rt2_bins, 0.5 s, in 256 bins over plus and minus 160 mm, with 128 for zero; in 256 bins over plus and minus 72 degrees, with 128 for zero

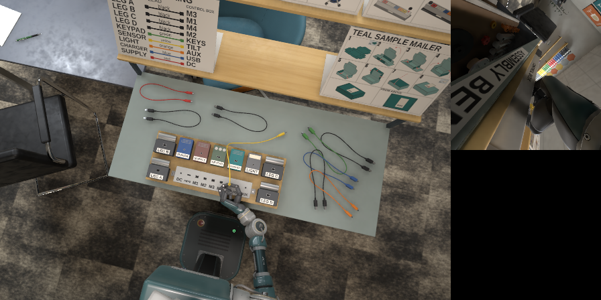R 389 -15 926, 97 25 -4, -25 96 -9, 0, tips 15 36 106, 18 57 109, 6 45 63, -10 43 56, -22 42 51. Base. Camera 325 -21 2155, 16 4 -99, 22 -97 -1

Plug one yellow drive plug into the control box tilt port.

0 119 126 134 128 129 128 236 127 118 131 126 139 131 128 128 130 128 127 130 128 127 129 128 128 128
